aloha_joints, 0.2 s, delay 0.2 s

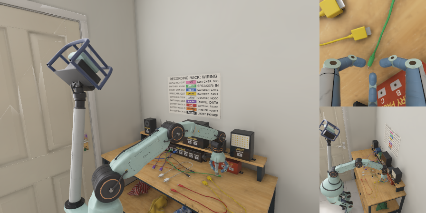R joints 18 51 52 3 66 -33, 620 -205 25, 3 -2 -100, 97 24 2, 34, tips 0 -25 133, 21 13 133, -21 12 133. Torso joints 233. Base. Camera -331 -605 628, 72 68 -15, 68 -73 -5
[0.310, 0.889, 0.902, 0.049, 1.160, -0.569, 0.24, 0.000, -0.025, 0.133, 0.021, 0.013, 0.133, -0.021, 0.012, 0.133, 0.233, 0.000, 0.000, 0.000]

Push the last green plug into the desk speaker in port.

[0.290, 0.826, 0.994, -0.032, 1.087, 0.073, 0.24, 0.000, -0.025, 0.133, 0.021, 0.013, 0.133, -0.021, 0.012, 0.133, 0.233, 0.000, 0.000, 0.000]
